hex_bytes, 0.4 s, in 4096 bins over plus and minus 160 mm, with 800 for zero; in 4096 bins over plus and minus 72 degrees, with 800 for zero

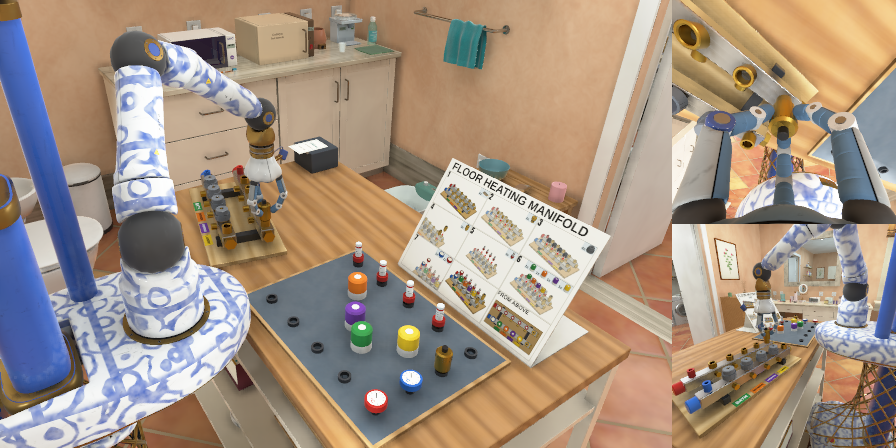R -176 680 1191, -1 100 0, 52 1 -86, 26, tips 0 -21 146, 17 10 146, -19 11 146. Base. Camera 801, 1 52 85, 100 -1 0

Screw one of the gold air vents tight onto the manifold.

8028108067FA802C5DEBF800800800800800800800800800800800800
